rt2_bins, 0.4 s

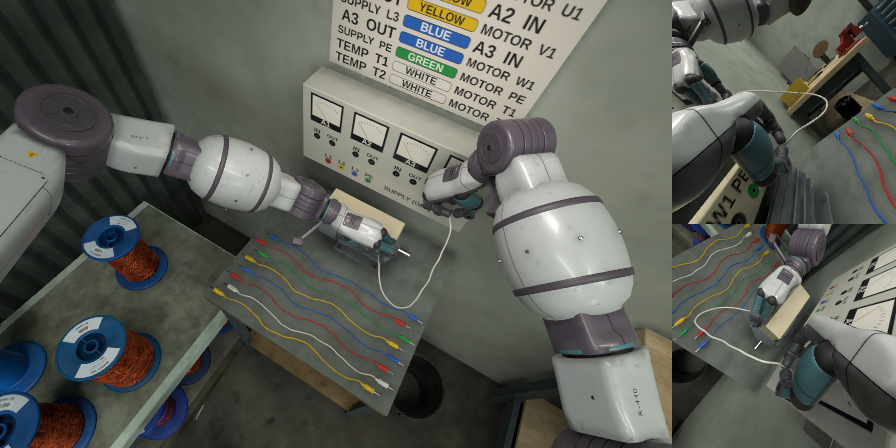R 843 -185 291, 26 -41 -87, 1 91 -42, 0, tips 25 47 132, 28 68 135, 9 54 82. L 758 -85 134, 26 -56 -79, 1 82 -57, 0, tips 24 -47 133, 28 -68 134, 9 -54 83. Base. Camera 336 -116 879, 49 20 -85, 49 -87 8

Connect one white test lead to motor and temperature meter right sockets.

0 126 130 133 128 128 128 237 127 121 129 127 135 129 128 128 132 125 131 132 128 128 128 235 128 136 129 128 121 130 128 128 132 128 128 128
